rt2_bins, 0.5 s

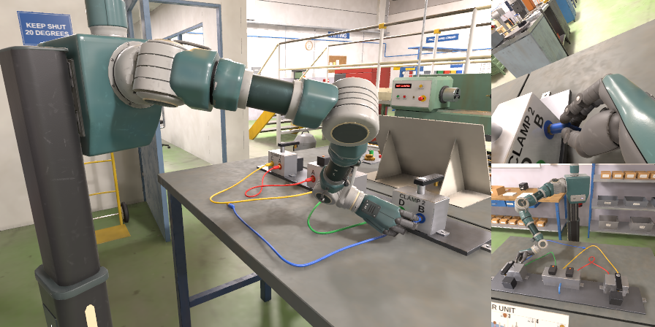R 548 -492 54, 74 -50 -44, -56 -83 -2, 2, tips 14 35 124, 24 52 126, 7 53 125, -10 41 63, -21 39 57. Base. Camera -295 -662 415, 73 63 -26, 65 -76 -2

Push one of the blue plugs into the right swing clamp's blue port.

0 134 126 129 128 128 128 254 128 128 128 128 128 128 128 128 128 128 128 128 128 128 128 128 128 128
